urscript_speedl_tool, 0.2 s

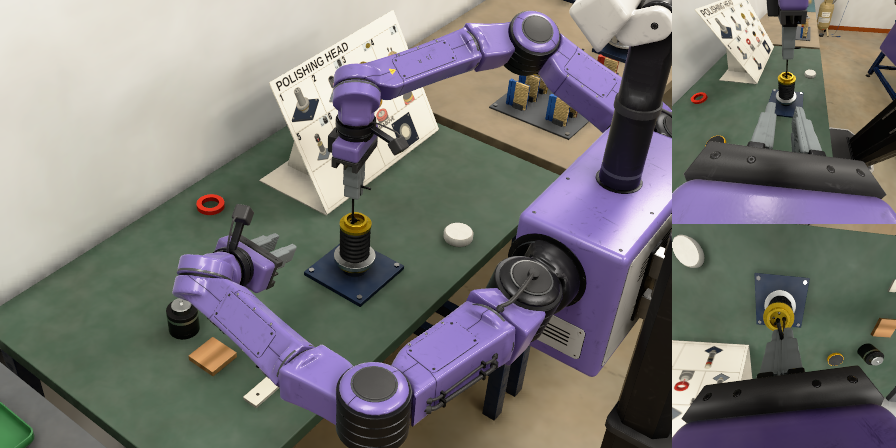R 43 1007 1334, 0 100 0, -41 0 -91, 3. L -82 987 1147, 48 38 79, 81 15 -57, 25. Base. Camera 1215, 1 63 78, 100 -1 0

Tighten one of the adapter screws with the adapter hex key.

speedl(in_tool([0.000, 0.000, 0.000, 0.00, 0.00, 0.00]), a=5) # right
rq_move(254) # right
speedl(in_tool([0.000, 0.000, 0.000, 0.00, 0.00, 0.00]), a=5) # left
rq_move(187) # left
set_base([0.000, 0.000, 0.00])
